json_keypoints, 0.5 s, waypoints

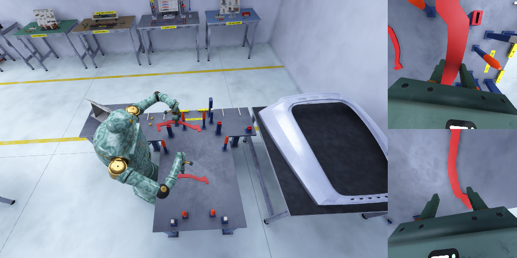R 430 -96 155, 0 -2 -100, -2 -100 2, 66. L 396 284 344, 0 1 -100, 18 98 1, 36. Base. Camera 560 -667 1481, -1 60 -80, 100 -4 -4
{"right": {"points": [430.0, -93.7, 275.0, 431.2, -53.1, 154.1, 429.6, -139.2, 155.8]}, "left": {"points": [395.8, 283.0, 464.4, 401.0, 311.0, 344.6, 391.0, 256.2, 344.3]}, "base": [0.0, 0.0, 0.000]}

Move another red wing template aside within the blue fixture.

{"right": {"points": [425.6, -101.3, 132.1, 426.8, -60.6, 11.3, 425.2, -146.7, 13.0]}, "left": {"points": [395.5, 282.6, 466.1, 400.6, 305.6, 346.2, 392.2, 260.5, 346.0]}}
